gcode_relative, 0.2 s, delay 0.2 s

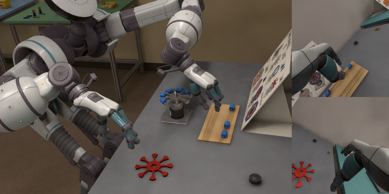R 640 -417 201, 31 -12 -94, 94 -14 32, 119, tips 21 -14 152, 30 130 154, 6 130 155. L 784 -28 113, 26 2 -96, -94 24 -25, 17, tips 21 -32 153, 23 -84 155, 8 -54 93. Camera 1196 -1034 815, -49 71 -50, 85 51 -13

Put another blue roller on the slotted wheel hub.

T1 G91 G1 X0.1 Y0.2 Z0.0
T2 G91 G1 X11.8 Y9.9 Z-9.4 A-1.9 B2.0 C7.5 S17.1
